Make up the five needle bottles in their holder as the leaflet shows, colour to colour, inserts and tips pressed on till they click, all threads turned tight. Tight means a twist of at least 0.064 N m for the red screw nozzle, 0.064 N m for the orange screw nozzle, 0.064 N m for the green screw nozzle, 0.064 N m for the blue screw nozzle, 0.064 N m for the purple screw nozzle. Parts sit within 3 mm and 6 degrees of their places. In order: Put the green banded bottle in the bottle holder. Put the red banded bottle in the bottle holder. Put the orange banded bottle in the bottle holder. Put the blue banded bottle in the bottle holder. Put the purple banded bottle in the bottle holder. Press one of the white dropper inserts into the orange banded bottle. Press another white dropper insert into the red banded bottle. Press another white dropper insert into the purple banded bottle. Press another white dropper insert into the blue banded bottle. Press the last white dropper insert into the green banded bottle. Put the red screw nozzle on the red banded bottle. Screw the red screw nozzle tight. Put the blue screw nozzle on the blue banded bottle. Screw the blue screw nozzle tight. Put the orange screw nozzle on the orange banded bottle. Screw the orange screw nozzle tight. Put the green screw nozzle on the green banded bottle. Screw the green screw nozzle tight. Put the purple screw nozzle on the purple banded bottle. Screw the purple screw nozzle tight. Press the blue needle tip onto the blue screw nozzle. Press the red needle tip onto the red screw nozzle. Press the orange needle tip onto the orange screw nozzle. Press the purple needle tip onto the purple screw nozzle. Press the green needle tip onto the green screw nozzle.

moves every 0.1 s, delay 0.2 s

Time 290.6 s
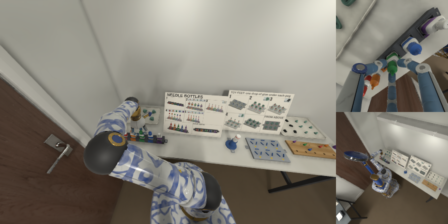C547 R454655356500600501517501401028t500478647i519511647m481511647e463563281

R501500500500477500500
R501500500500454500500
R500499501499446500500
R500499501500446500500
R500499500500446501500
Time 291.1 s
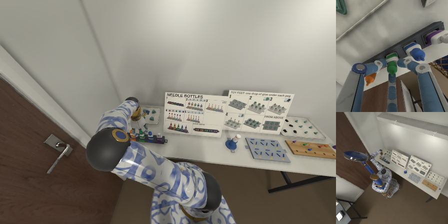C547 R454655356500600501550501413028t500478647i519511647m481511647e466560282

R500499499500446501500
R500500500500446500500
R500500500500446500500e511492509
R501499500499446500500
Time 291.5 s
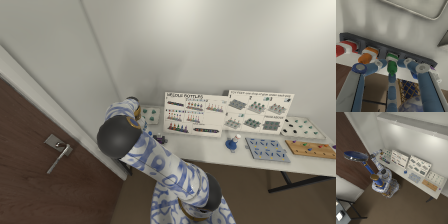C547 R454655356500600501598500479028t500478647i519511647m481511647e473554287

R501499500499446501500
R500500500500446501500
R500499500500446501500
R500499500499446500500
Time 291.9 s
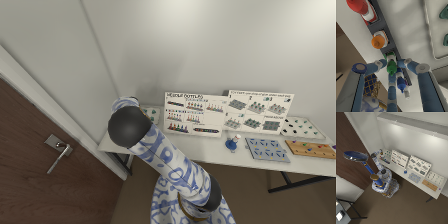C547 R454655356500600500574500567028t500478647i519511647m481511647e480550293

R500500500499446500500
R500500500500446501500e510496508
R501499500500446501500
R500499500499446501500
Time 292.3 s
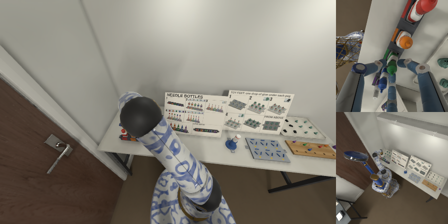C547 R454655356500600500510500600028t500478647i519511647m481511647e484548296

R500500500499446501500
R500500500500446501500
R500499500500446501500
R500499500500446500500e508499507
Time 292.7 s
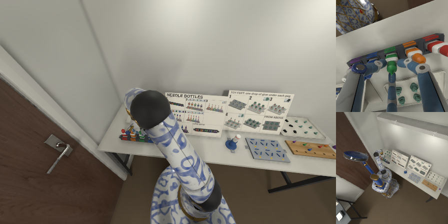C547 R455655356500600500432500574028t500478647i519511647m481511647e489547300

R500500500500446500500
R500500500500446501500
R501499500499446501500
R501499500500446501500
